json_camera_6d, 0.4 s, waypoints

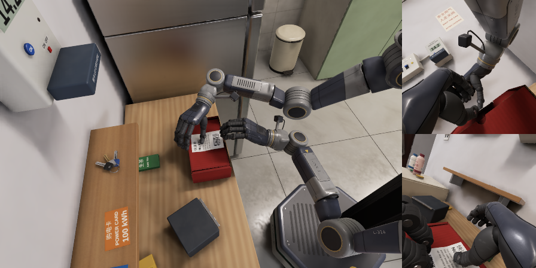R -25 31 780, -10 95 30, -59 19 -78, 71, tips 17 3 124, 21 89 125, 4 89 125, -12 90 121, -28 91 108. L 87 -4 796, -88 21 42, 46 59 66, 24, tips 16 -27 124, 21 -66 126, 4 -66 125, -12 -67 121, -28 -69 110. Base. Camera 768, -7 -58 -81
{"right": {"position": [-0.025, 0.031, 0.780], "rotation": [0.799, 0.253, -0.546, -0.594, 0.187, -0.782], "gripper": 0.071, "thumb": [0.017, 0.003, 0.124], "index": [0.021, 0.089, 0.125], "middle": [0.004, 0.089, 0.125], "ring": [-0.012, 0.090, 0.121], "little": [-0.028, 0.091, 0.108]}, "left": {"position": [0.087, -0.004, 0.796], "rotation": [0.111, -0.778, 0.618, 0.459, 0.592, 0.663], "gripper": 0.024, "thumb": [0.016, -0.027, 0.124], "index": [0.021, -0.066, 0.126], "middle": [0.004, -0.066, 0.125], "ring": [-0.012, -0.067, 0.121], "little": [-0.028, -0.069, 0.110]}, "base": [0.000, 0.000, 0.000]}

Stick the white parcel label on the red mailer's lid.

{"right": {"position": [-0.025, 0.034, 0.785], "rotation": [0.801, 0.253, -0.542, -0.590, 0.185, -0.786], "gripper": 0.074, "thumb": [0.007, 0.000, 0.122], "index": [0.021, 0.089, 0.125], "middle": [0.004, 0.089, 0.126], "ring": [-0.012, 0.090, 0.121], "little": [-0.028, 0.091, 0.109]}, "left": {"position": [0.106, -0.009, 0.793], "rotation": [0.292, -0.732, 0.616, 0.383, 0.680, 0.626], "gripper": 0.023, "thumb": [0.016, -0.027, 0.124], "index": [0.021, -0.066, 0.125], "middle": [0.004, -0.066, 0.125], "ring": [-0.012, -0.067, 0.121], "little": [-0.028, -0.069, 0.110]}, "base": [0.000, 0.000, 0.000]}
